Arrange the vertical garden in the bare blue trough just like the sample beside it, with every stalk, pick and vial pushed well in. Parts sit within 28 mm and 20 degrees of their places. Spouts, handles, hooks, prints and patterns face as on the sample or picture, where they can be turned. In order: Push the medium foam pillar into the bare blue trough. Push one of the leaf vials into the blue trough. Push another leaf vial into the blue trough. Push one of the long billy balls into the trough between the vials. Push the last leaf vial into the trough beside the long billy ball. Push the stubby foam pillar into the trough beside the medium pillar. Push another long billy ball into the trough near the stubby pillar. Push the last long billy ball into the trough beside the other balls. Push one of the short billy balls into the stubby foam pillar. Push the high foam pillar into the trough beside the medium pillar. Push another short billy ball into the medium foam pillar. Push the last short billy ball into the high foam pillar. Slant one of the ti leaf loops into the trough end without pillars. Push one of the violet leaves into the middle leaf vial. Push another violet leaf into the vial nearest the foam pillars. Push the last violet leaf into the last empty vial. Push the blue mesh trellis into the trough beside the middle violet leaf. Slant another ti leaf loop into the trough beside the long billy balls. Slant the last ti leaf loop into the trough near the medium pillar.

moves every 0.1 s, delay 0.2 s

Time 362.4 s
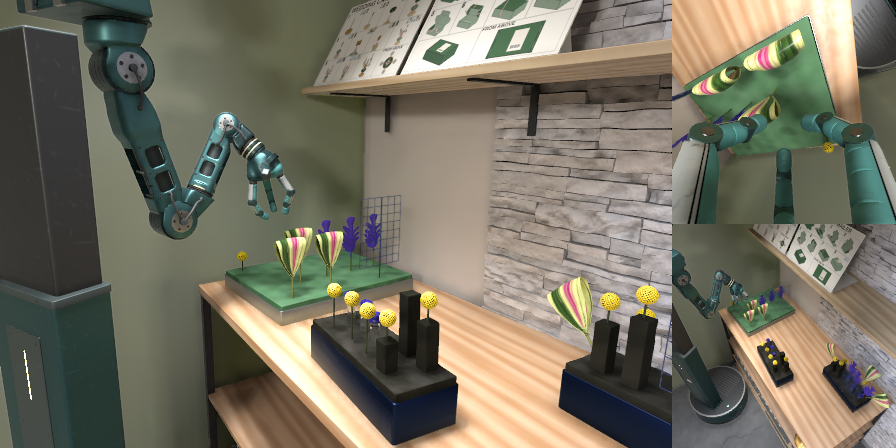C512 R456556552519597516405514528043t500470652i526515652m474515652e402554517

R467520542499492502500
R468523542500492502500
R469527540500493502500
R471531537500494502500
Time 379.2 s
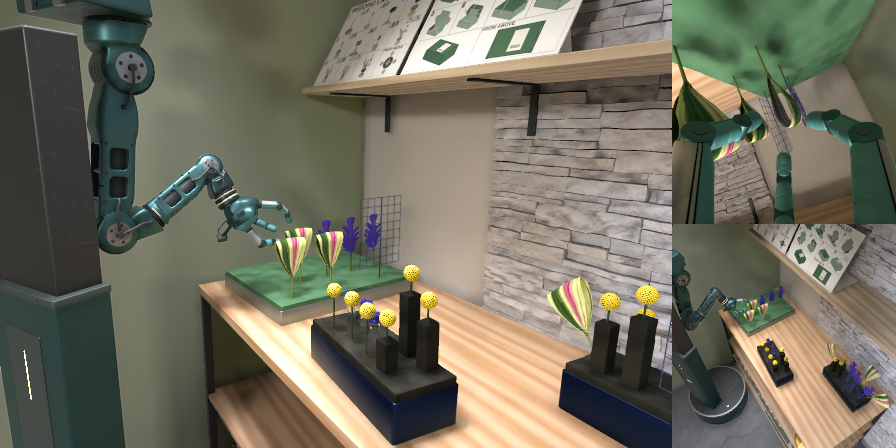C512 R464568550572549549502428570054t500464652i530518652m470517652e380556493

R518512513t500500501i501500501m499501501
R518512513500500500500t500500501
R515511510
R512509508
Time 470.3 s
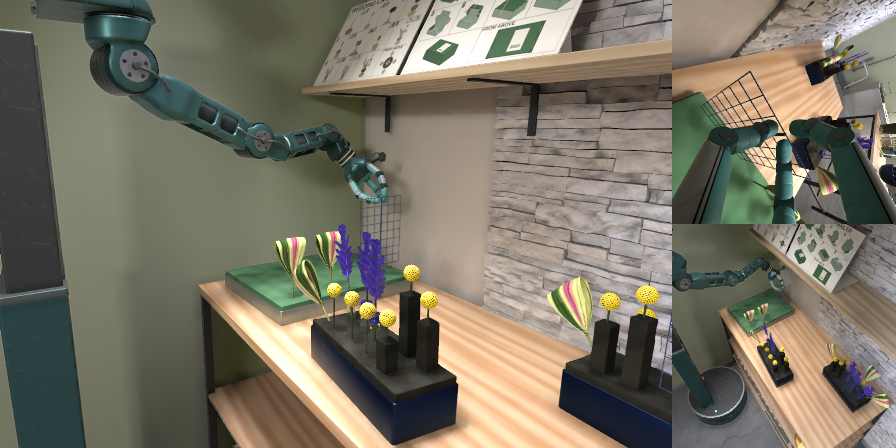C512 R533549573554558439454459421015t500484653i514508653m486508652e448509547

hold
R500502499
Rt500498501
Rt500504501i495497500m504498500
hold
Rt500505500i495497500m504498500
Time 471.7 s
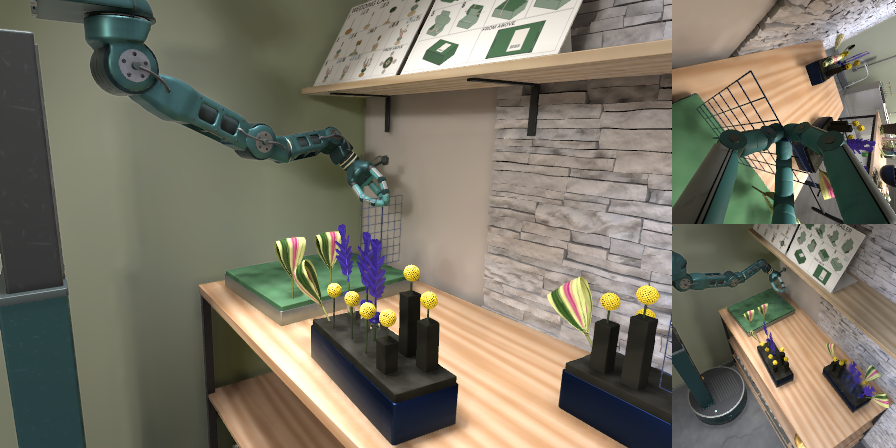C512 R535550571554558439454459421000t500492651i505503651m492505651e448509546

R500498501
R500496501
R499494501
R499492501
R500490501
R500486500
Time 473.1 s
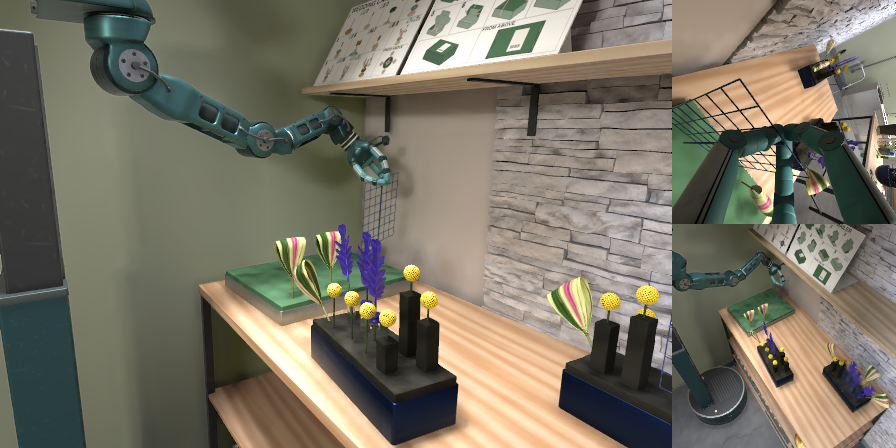C512 R535533569555558440455459420000t500493651i506503651m494504651e449509545

R505479481503486493500t500503500m503498501
R505480479503483492500t500505497i494496497m505497497
R504481479503483492500t500510495i488493493m511494493
R504483480502486493500t500512494i485491491m514492491
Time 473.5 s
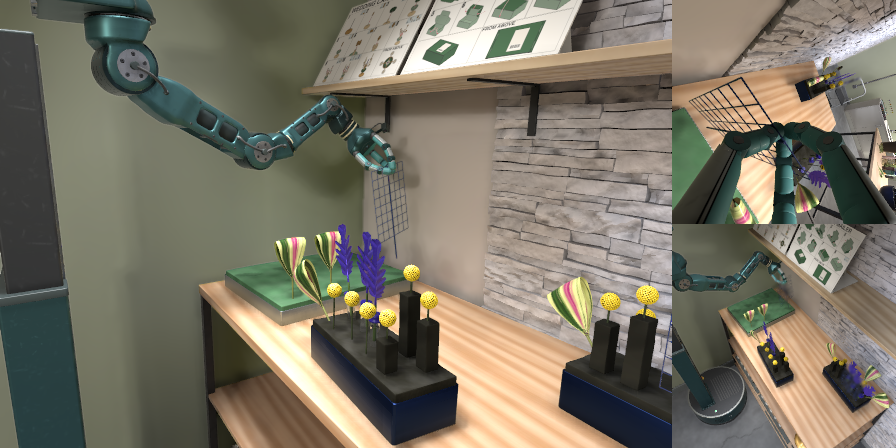C512 R538525562568555451466465413000t500492654i507504654m493504654e448520537

R503487482502489494500t500511495i487492492m512493493
R502491485501492496500t500507497i491495495m508496496
R501494487501496498500
R501496490500498499500
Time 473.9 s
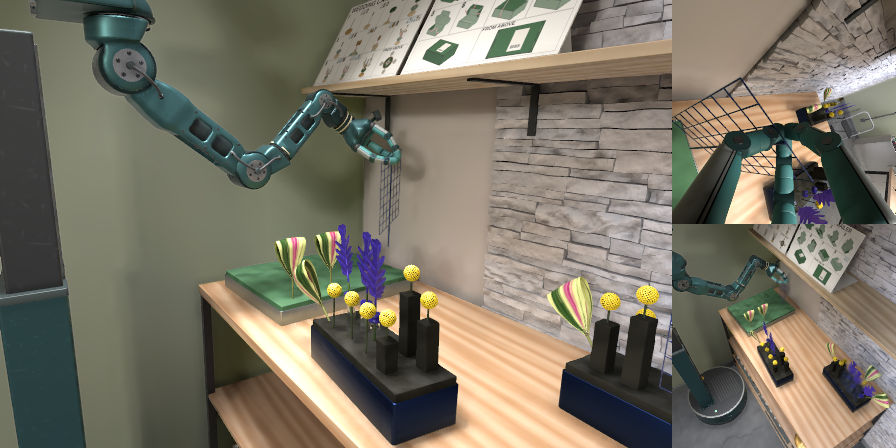C512 R539518555581549468480470407000t500493653i506503653m493504653e448528528

R500499493
R500500495
R500501497
hold
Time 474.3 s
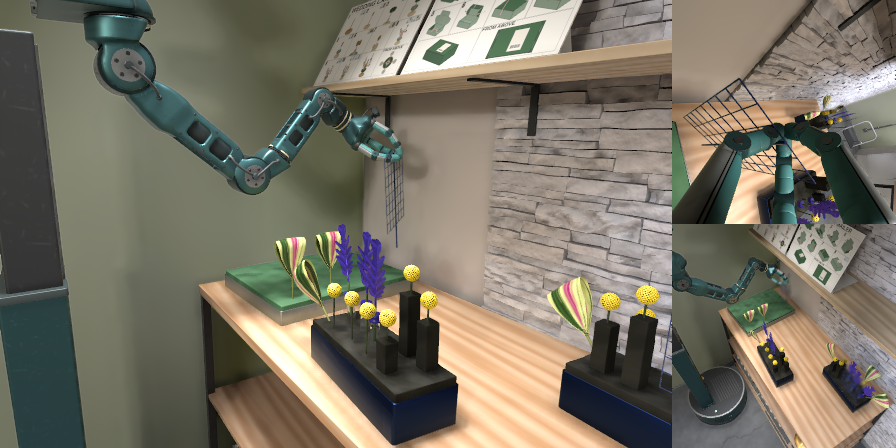C512 R540517551583548470483471406000t500493654i506504654m493504653e448529526

hold
hold
B496500500
B486500500
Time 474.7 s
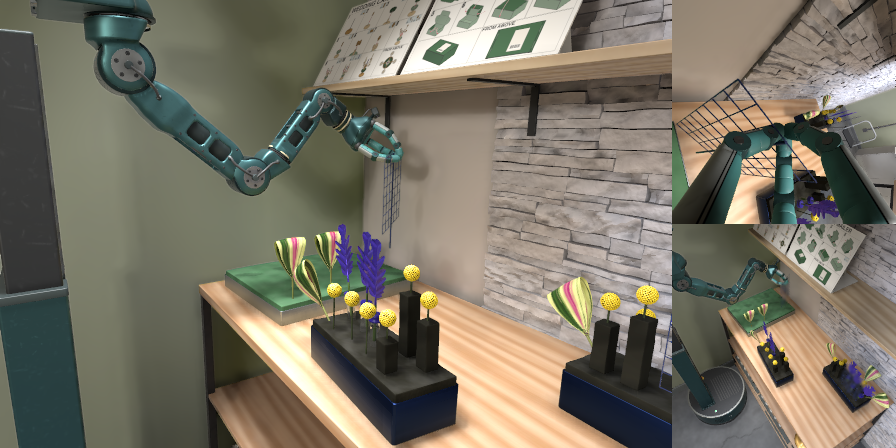C512 R540517550582548470483471406000t500493654i506504654m493504653e448529526

B471500499
B457500498
R493495496501500499500 B447500497
B441500498
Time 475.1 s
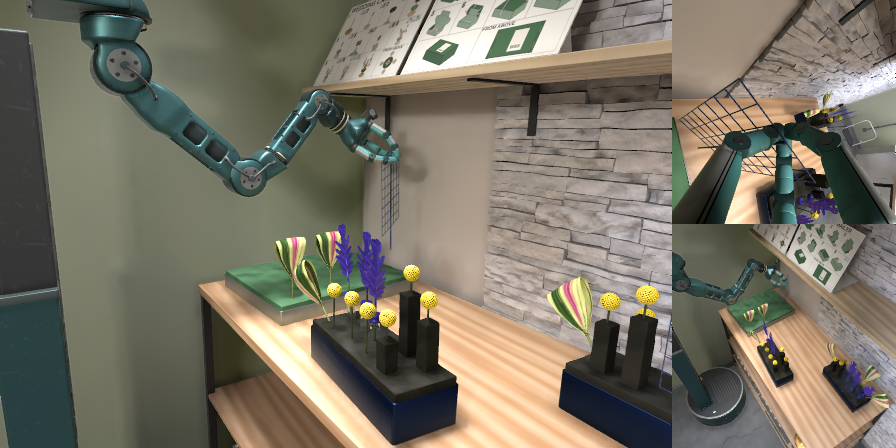C512 R535518547582548470483470406000t500493654i506504654m493504653e439529520

B440500498
B443500498
B450500498
B462500499
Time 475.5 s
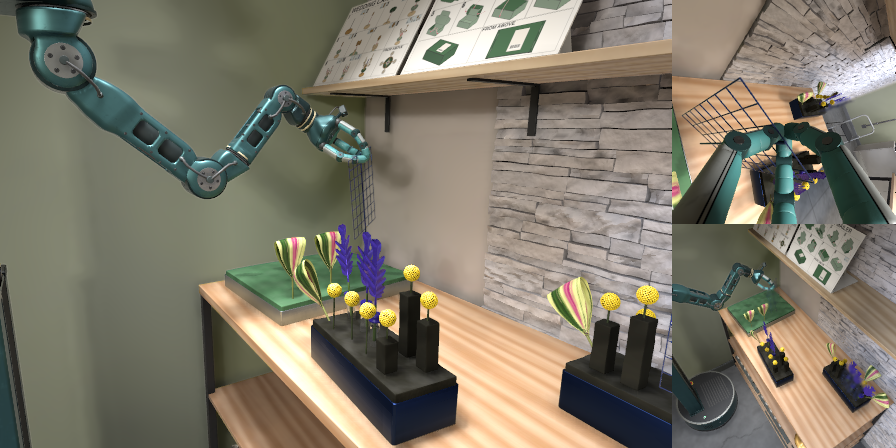C512 R512516532583548470482471406000t500493654i506504654m493504653e418529506

B477500499
hold
hold
hold
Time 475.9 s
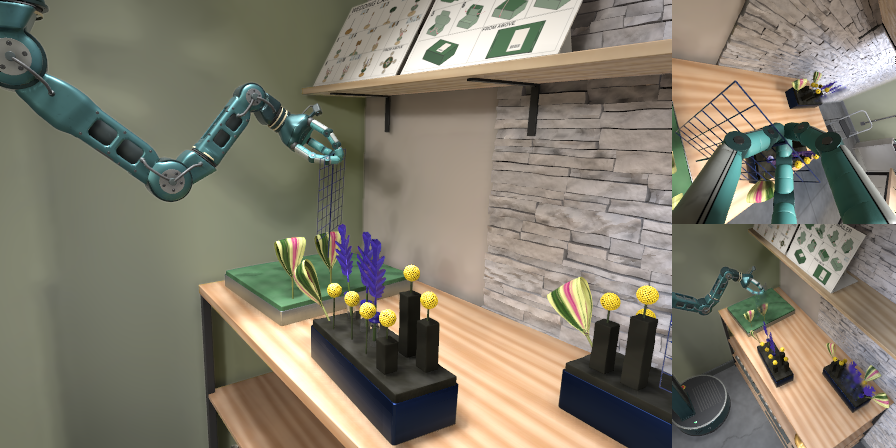C512 R500516523583548470482472406000t500493654i506504654m493504653e409529500

hold
hold
hold
hold
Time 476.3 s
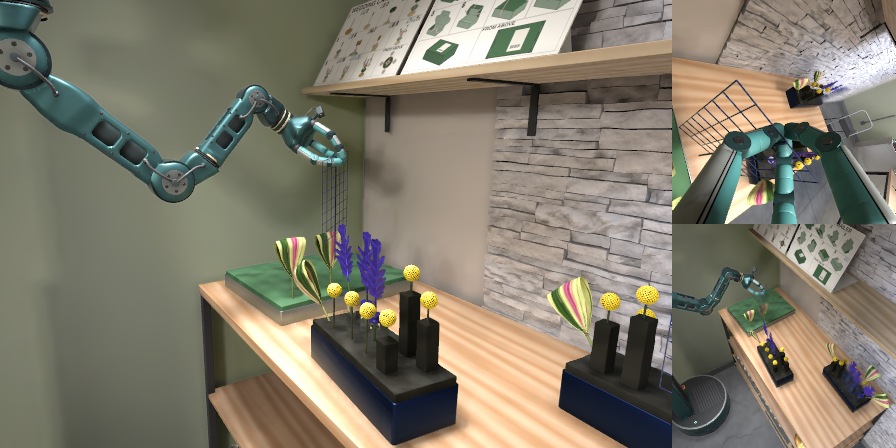C512 R502518525582548469482471406000t500493654i506504654m493504653e409529500

hold
hold
hold
hold
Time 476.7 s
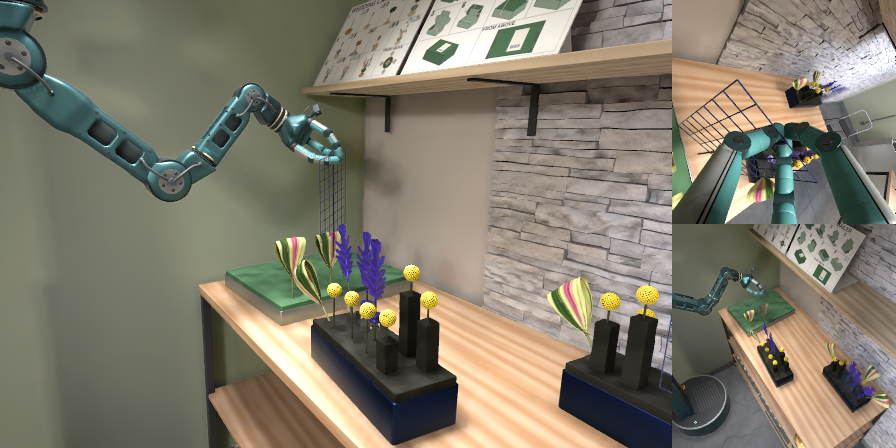C512 R501517524582548470482471406000t500493654i506504654m493504653e409529500

R499498498
R500497496
R503496494
R507496491500499500500
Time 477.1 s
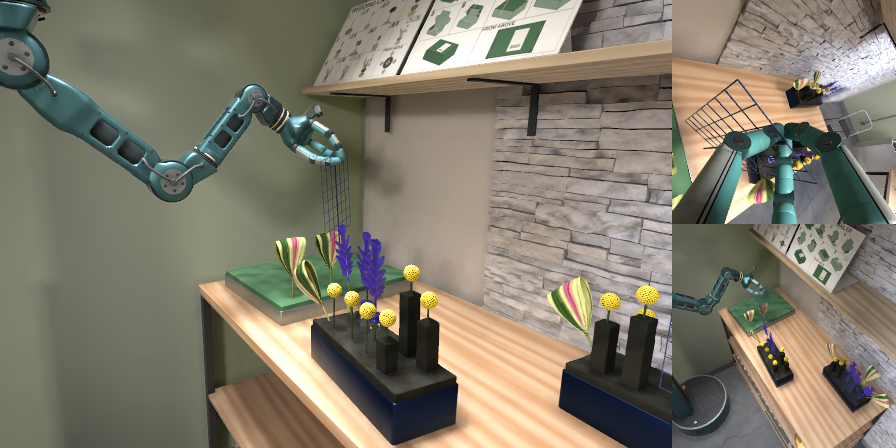C512 R501517524582548470482471406000t500493654i506504654m493504653e409529500

R510496486500497500500
R513495481499495501500
R514495476498492501500
R515496473498487501500
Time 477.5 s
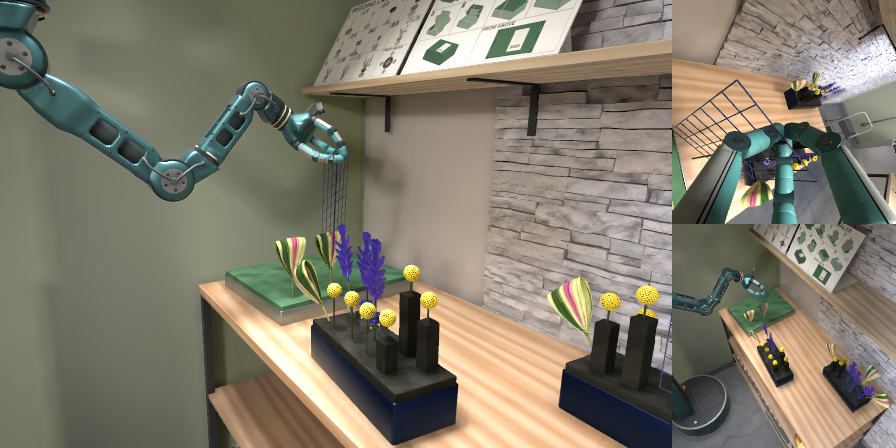C512 R505515520583548472485471406000t500493654i506504654m493504653e412528496

R516498471497483502500
R517499470497482502500
R516501471497482502500t500508496
R514502472497483502500t500507496
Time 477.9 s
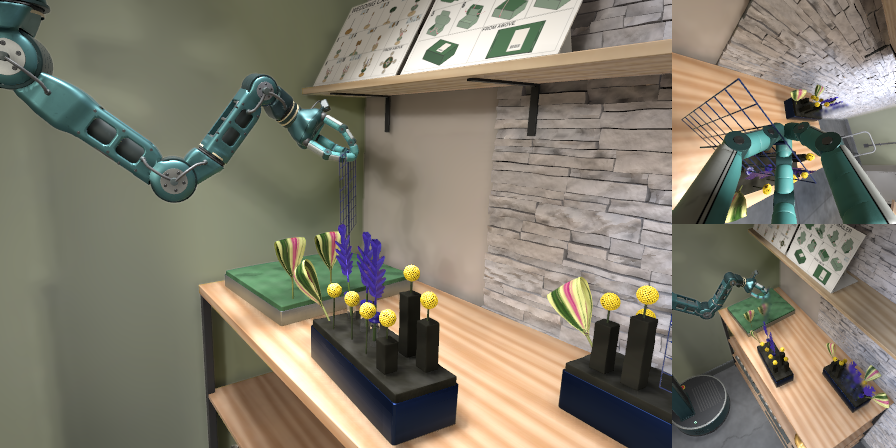C512 R511514509586549487504467406000t500493654i506504654m493504653e418526485

R512502473497484502500
R510502473497484502500
R508502472497484502500
R508502470497483502500
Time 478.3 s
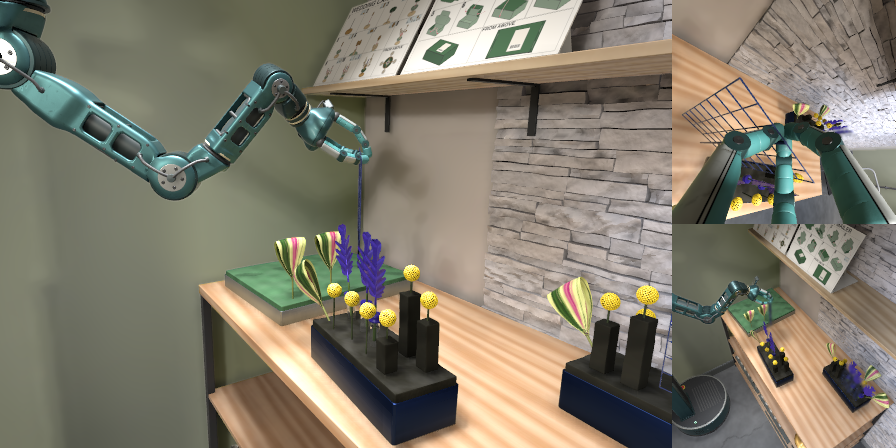C512 R517515498586551506528463411000t500493653i506504654m493504653e424522473

R508504468497483502500t500508496i490494494m509495495
R509505465496482502500
R508505465496482502500i491495495m508495496
R507504467497486502500i490494494m509495495
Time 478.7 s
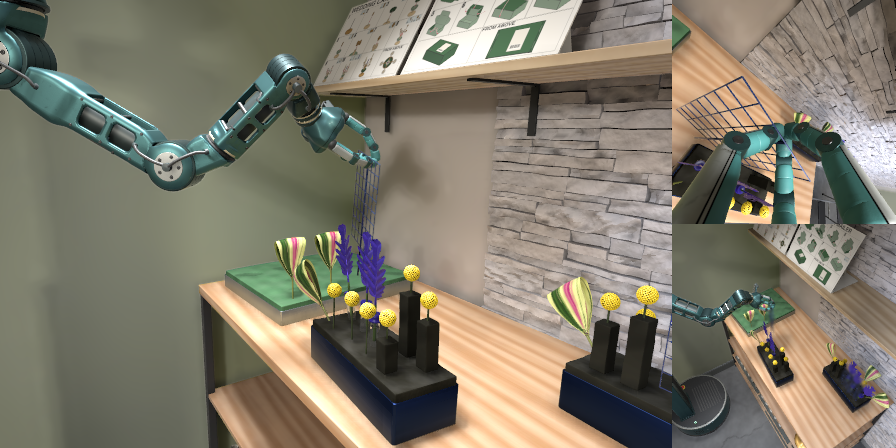C512 R520516485581554524550461423000t500493653i506504654m493504653e429514460

R507505471498490501500i491495495m508495496
R506505476499494501500
R505505481499497501500t500507497
R503504487m508496495
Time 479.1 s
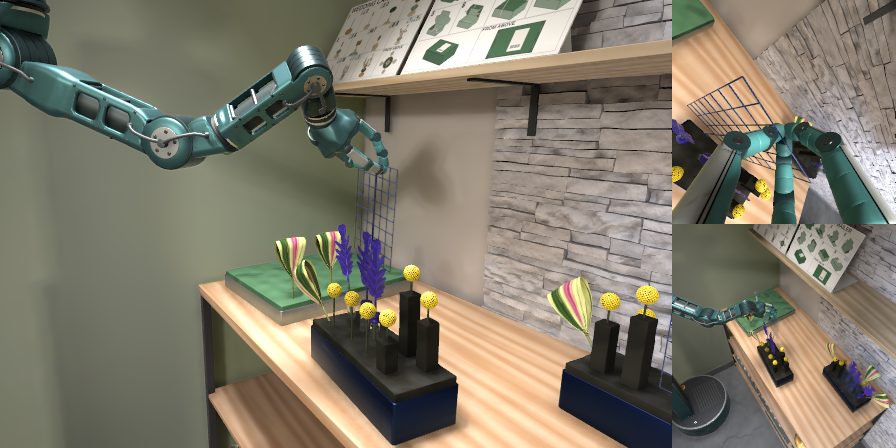C512 R523519472574557537564459435000t500493653i506504654m494504653e433503451

R502504491
R502502496m507496496
R501501498i491495495
hold
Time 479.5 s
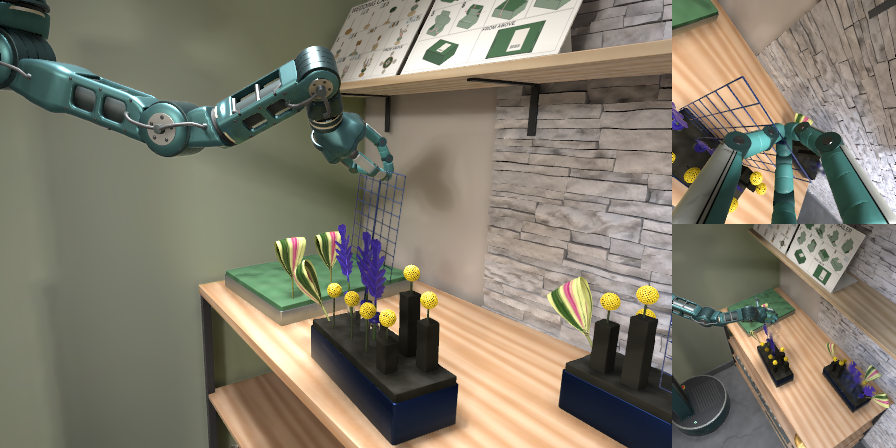C512 R524520467573557538566459436000t500493653i507504654m494503653e433501449

hold
hold
hold
R500501501
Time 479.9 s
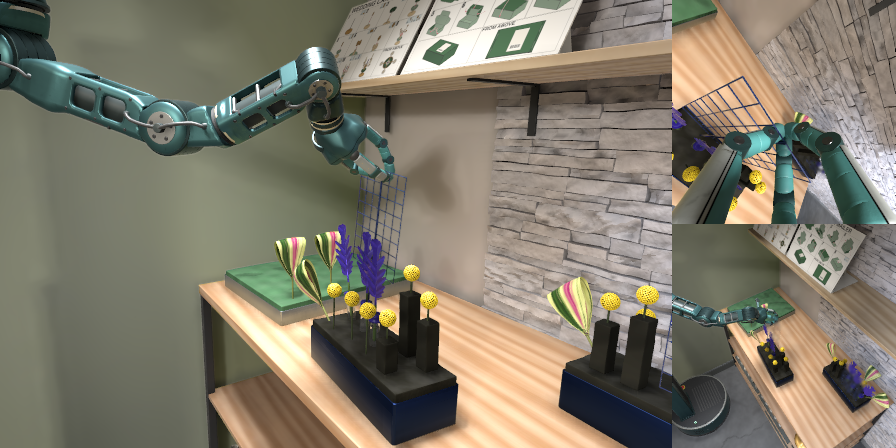C512 R524521467573558538565459436000t500493653i507504654m494504653e433501448

R500503501
R500506501499500499500
R500508500498500499500
R500510501498500499500
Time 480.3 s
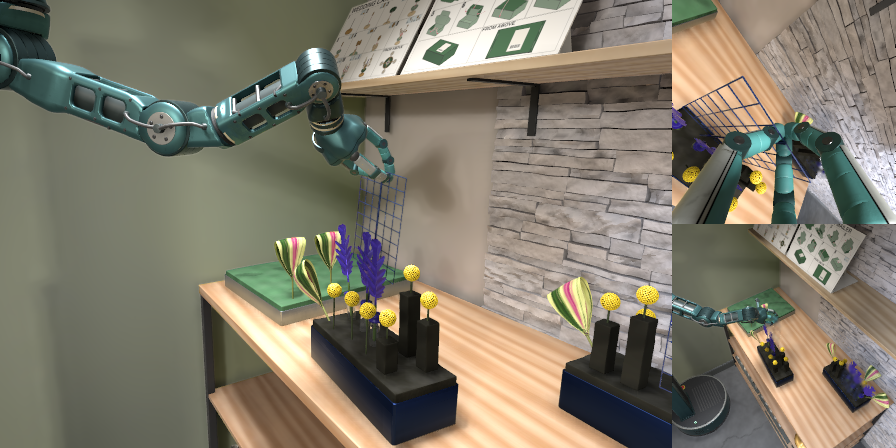C512 R525522467573557538565459436000t500493653i507504654m494504653e433502449

R500513501497500498500
R500515501497501498500
R500515501497501498500
R500515501497501499500
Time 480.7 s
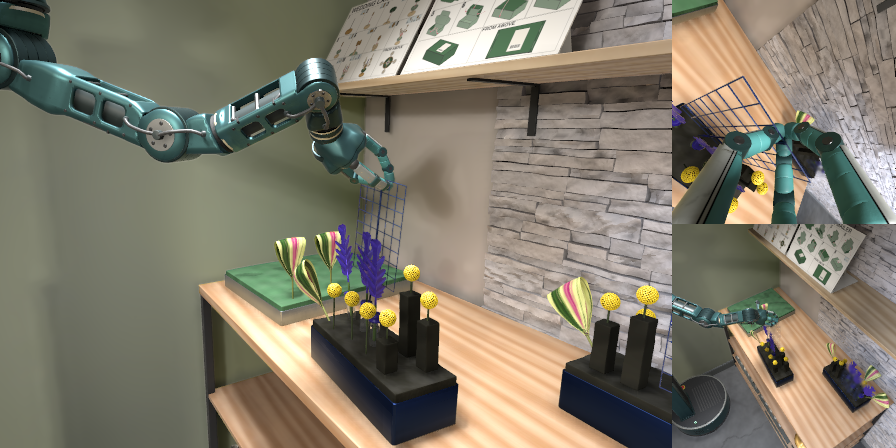C512 R525526467574557535564455438000t500493653i507504654m494504653e431505450

R500512501
R500510500
R500508500
R500505499
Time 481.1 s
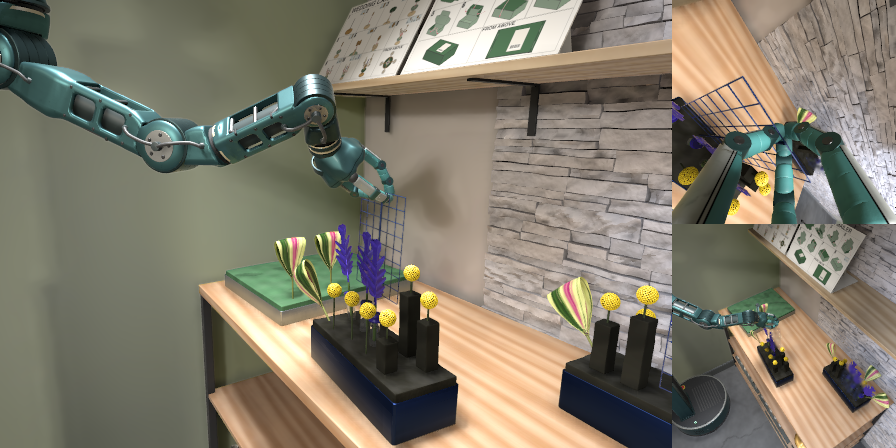C512 R525532467575557533563452439000t500493653i507504654m494504653e430509451

R500503500
Ri490494494m508495495
Rt500508495i489494493m509495494
Rt500509495i488493492m510494493
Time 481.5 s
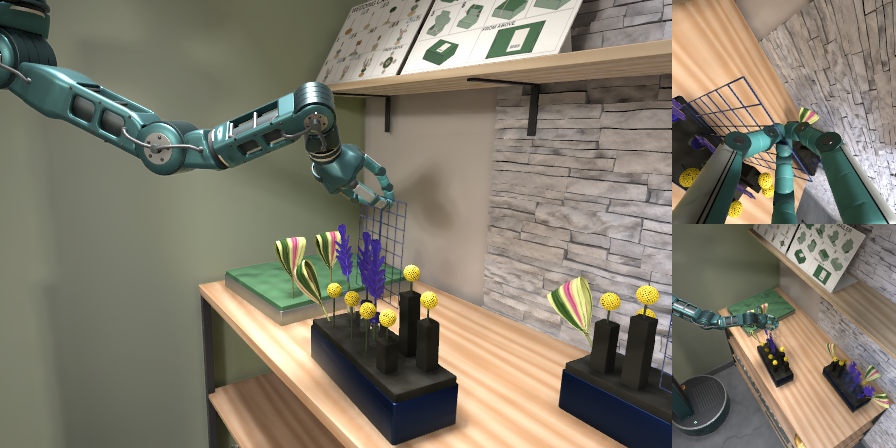C512 R525534467575557533563452439000t500493653i506504654m494504653e430509451

Rt500511494i485491491m513493492
Rt500513494i484491490m515492491
R499500499t500513493i483490489m515491490
R497502499i483490489
R495504498
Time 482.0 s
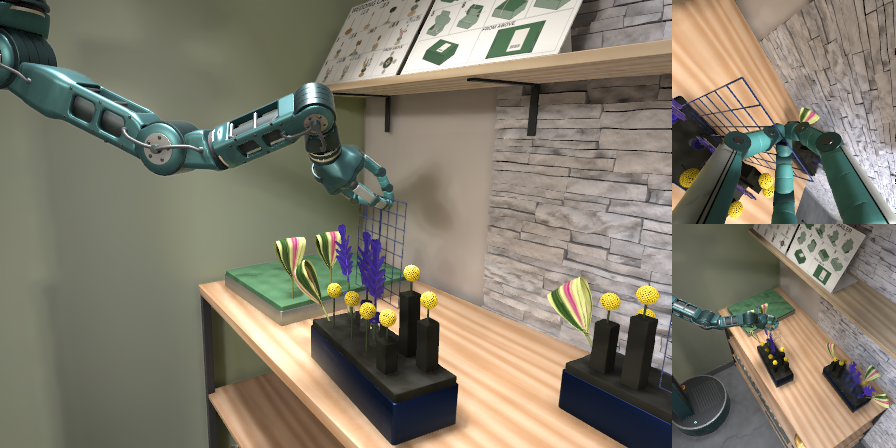C512 R525534467575557533563452439000t500494653i506504654m494503653e430509451

R496509499
R499512499
R500516500
R500516500t500511494i485491491m512493492
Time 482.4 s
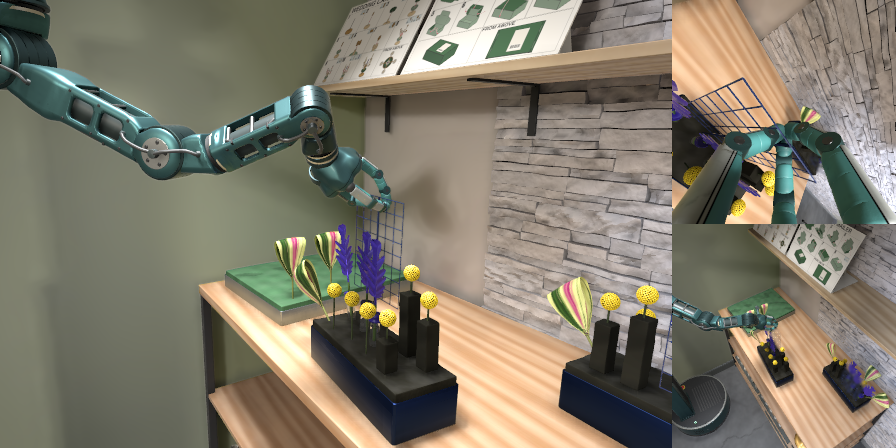C512 R523536467575557533563452439000t500494653i506504654m495503652e429512451

R500517501t500512494i484491490m514492491
R500516501t500513493i483490489
R500516501
R500515501
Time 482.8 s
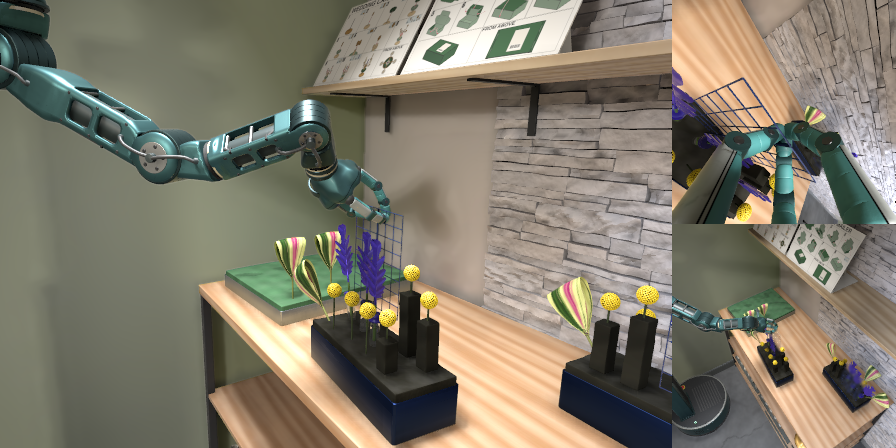C512 R523542467575557533563452439000t500493653i506504654m494503653e428513451

R500511501
hold
hold
R500502500
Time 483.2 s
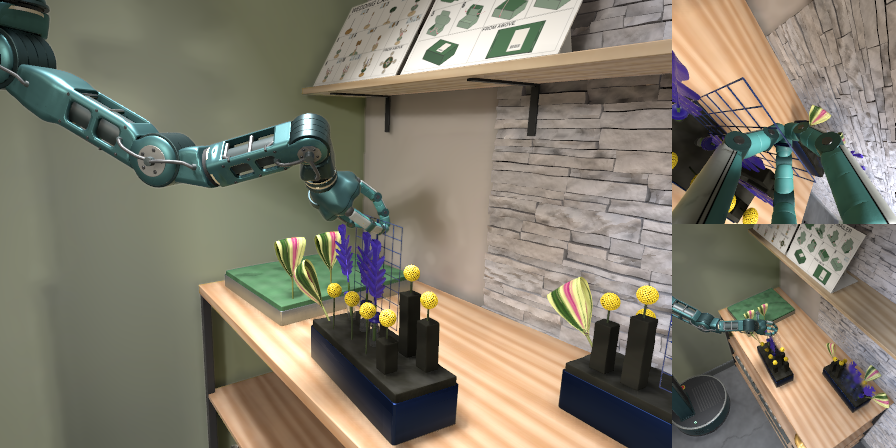C512 R523546467575557533563452439000t500493653i506504654m494503653e427514451

Ri484491489
Rt500508495i489494492m509495493
Rt500498498i500500497m500500498
Rt500492499i507504499m493504500
Rt500491500i507504500m492504501
Rt500490501m492505501
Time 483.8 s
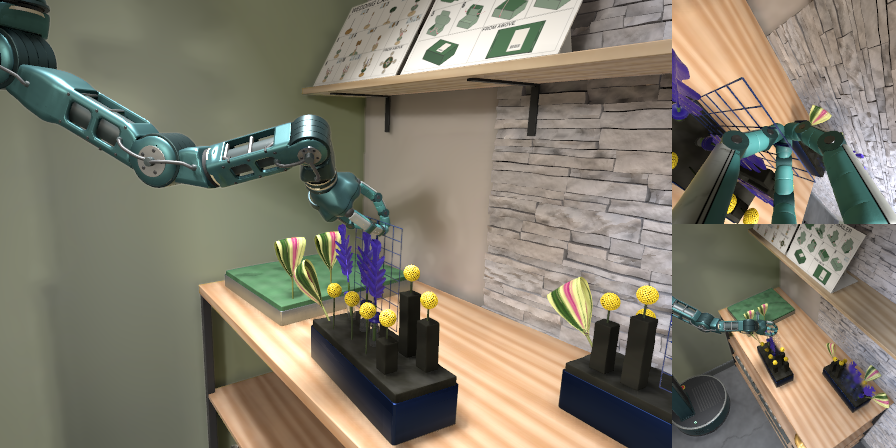C512 R523546467575557533563452439001t500492651i508505652m493504651e427514451

Rt500489502m491505502
Rt500489504m491505503
R500502501t500489505m490506504
R497499500t500488505
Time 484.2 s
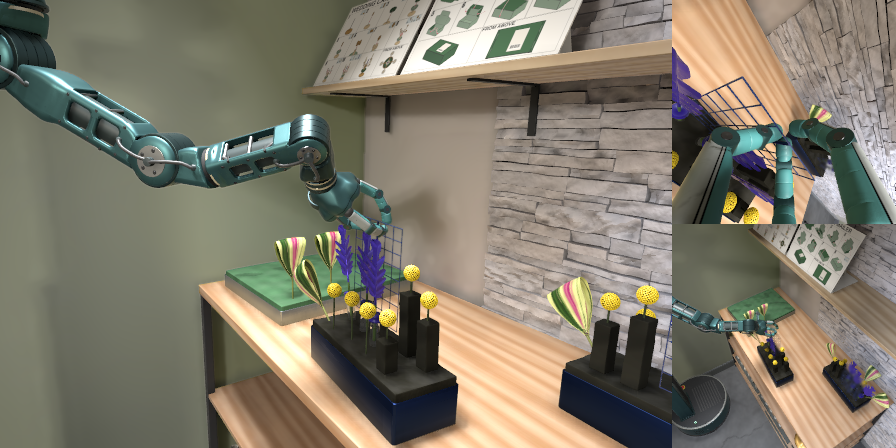C512 R523546466575557533563452438009t500489649i514508653m491505650e427514451

R492496498t500488505m490506505
R489493496t500489504m491505504
R487492495t500490504m494503503
R487491494t500495502m497502501
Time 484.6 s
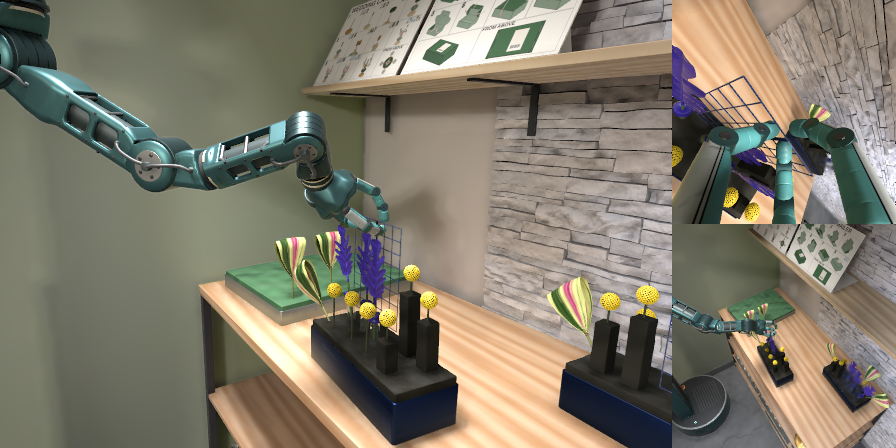C512 R520544466575557533563452438019t500481653i514508653m484509653e425517451

R489490495t500504499m504498499
R493494497t500507498m505497498
Rt500507498
hold
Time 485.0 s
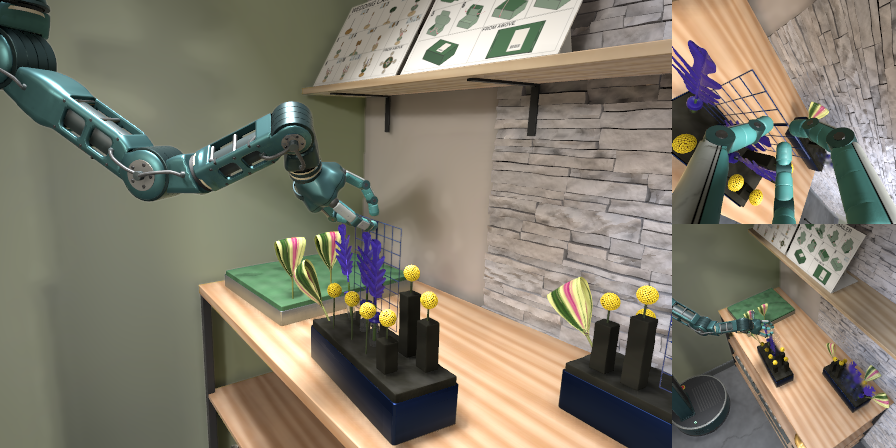C512 R516541463575557533563452439020t500480654i514508653m484509654e423520450

Rt500502499
hold
hold
R499493501t500495500i505503500m496502500
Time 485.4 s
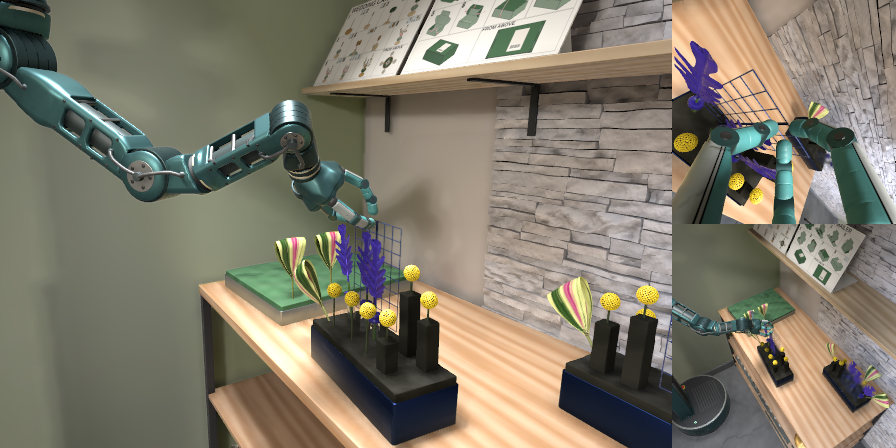C512 R516541464575557533563452439015t500484652i514508653m486508653e423520450

R500485504499499499500t500489500i509505500m491505500
R502480508498497495500t500485500i513508500m487508500
R505480511496494491500t500484500i515509500m485509500
R505481516494492488500t500489500
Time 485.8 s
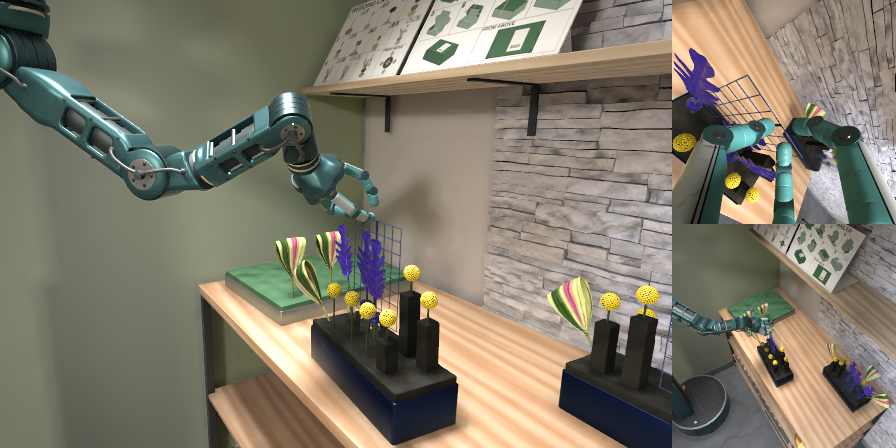C512 R516536465576555533563450441034t500474652i522512653m478513652e424519450

R505481521492490486500
R503483524492489486500
R502485525492488486500
R500488526492488487500
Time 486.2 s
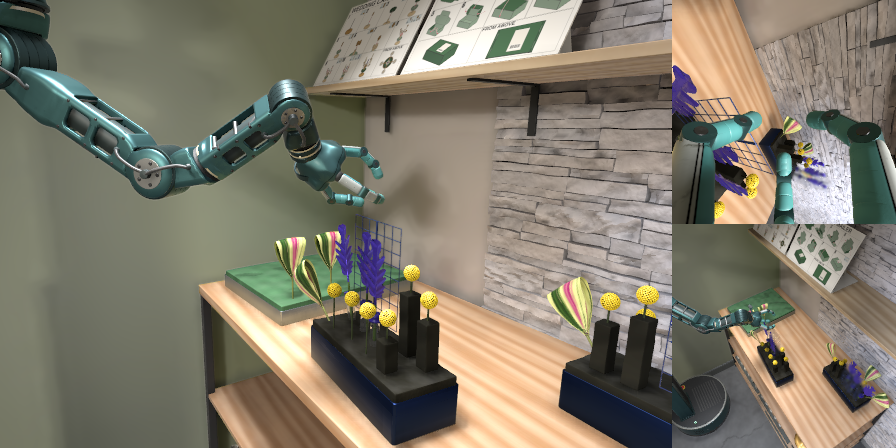C512 R518528473581544539559433455058t500463652i532519653m468519653e424520454

R499490526491487487500
R497492526491487487500
R497493525491487488500
R496495525491487489500
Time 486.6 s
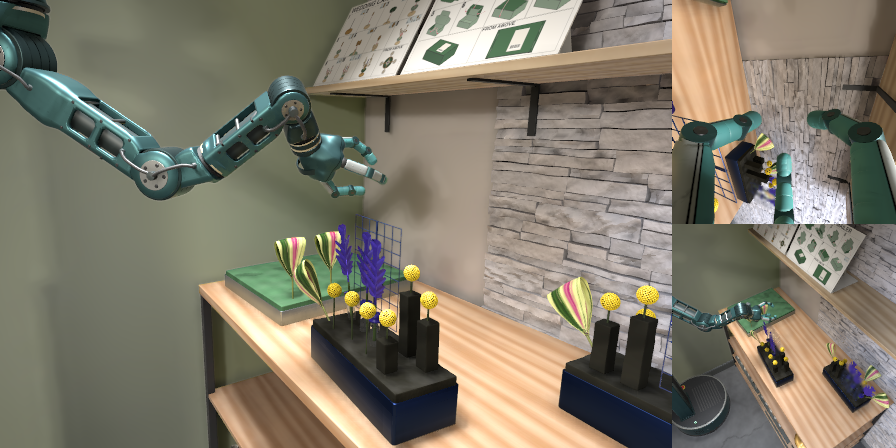C512 R518523484580535549551418475058t500463652i533519653m467519653e424521459

R495495525490487489500
R494498525490487489500
R493498524490486489500
R493499523490486489500
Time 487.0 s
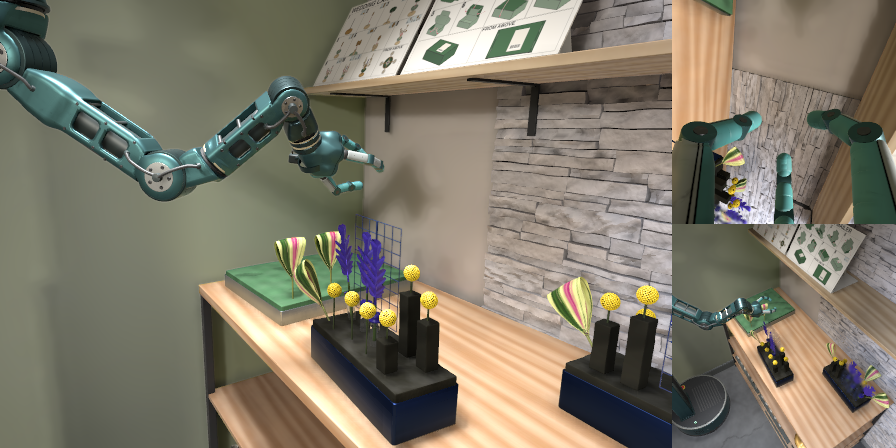C512 R516521495575530560539408496058t500463652i533519653m467519653e424522463

R492500522490486490500
R492502522490487490500
R491503521490487490500
R490503521490486491500
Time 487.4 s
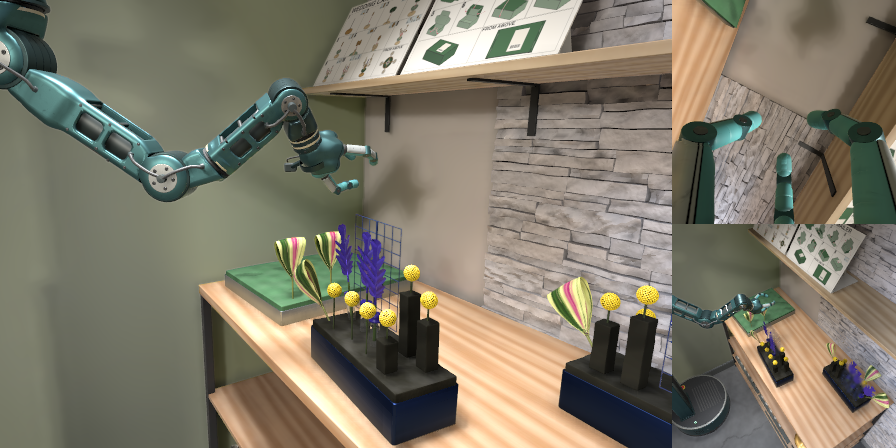C512 R512521505566528570523404517058t500463652i533519653m467519653e423523468

R490504520489486491500
R491504520489486491500
R490506518489486492500
R490506518489486492500
